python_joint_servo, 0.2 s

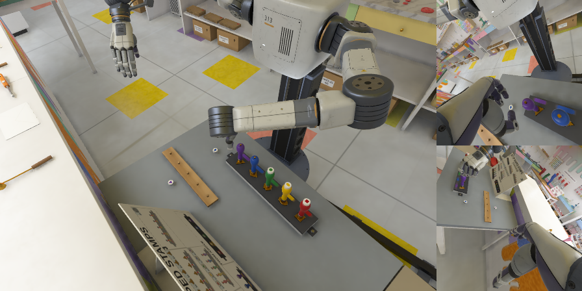R joints -39 117 42 97 129 -55 -32, 540 -319 1113, 0 0 -100, 65 76 0, 96, tips 15 -12 123, 21 106 124, 4 106 125, -13 107 122, -28 104 102. L joints 100 34 -107 86 138 -80 -95, 491 109 988, -1 -1 -100, 73 68 -1, 16, tips 17 -25 107, 17 -69 108, 6 -43 74, -10 -40 66, -21 -39 60. Torso joints 695. Base. Camera 885 500 1638, -42 -48 -77, -71 70 -5
right.servo_j([-0.673, 2.038, 0.728, 1.697, 2.251, -0.955, -0.557])
right.gripper.move(0.096)
right.move_thumb(0.015, -0.012, 0.123)
right.move_index(0.021, 0.106, 0.124)
right.move_middle(0.004, 0.106, 0.125)
right.move_ring(-0.013, 0.107, 0.122)
right.move_little(-0.028, 0.104, 0.102)
left.servo_j([1.741, 0.589, -1.871, 1.492, 2.400, -1.392, -1.651])
left.gripper.move(0.016)
left.move_thumb(0.017, -0.025, 0.107)
left.move_index(0.017, -0.069, 0.108)
left.move_middle(0.006, -0.043, 0.074)
left.move_ring(-0.010, -0.040, 0.066)
left.move_little(-0.021, -0.039, 0.060)
torso.move(0.695)
base.move(0.000, 0.000, 0.000)

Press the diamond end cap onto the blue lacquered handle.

right.servo_j([-0.676, 2.038, 0.728, 1.697, 2.251, -0.952, -0.558])
left.servo_j([1.701, 0.508, -1.868, 1.477, 2.377, -1.293, -1.571])
left.gripper.move(0.017)
left.move_little(-0.021, -0.039, 0.059)
torso.move(0.696)
